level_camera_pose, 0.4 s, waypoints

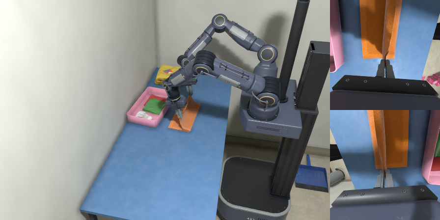R 132 1059 1573, 20 97 -12, -92 22 33, 4. L 54 1060 1344, 22 97 -4, 92 -22 -32, 3. Base. Camera 1159, -2 60 80, 100 3 0
R533765643520597488408522533004 L513765586522597496592478468003 B500500500

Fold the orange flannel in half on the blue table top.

R525773646526596486410529532000 L505773589529596494590471469000
